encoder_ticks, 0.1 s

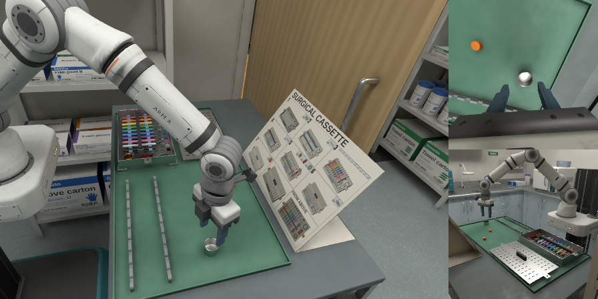R joints 32 43 85 0 52 -55, 579 -329 82, -1 0 -100, 38 -92 0, 54. Torso joints 533. Base. Camera 436 -720 640, 29 75 -60, 95 -29 10
2416,2542,3017,2046,2638,1426,54,533,0,0,2048

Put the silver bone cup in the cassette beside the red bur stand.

2420,2559,3012,2052,2621,1412,54,533,0,0,2048
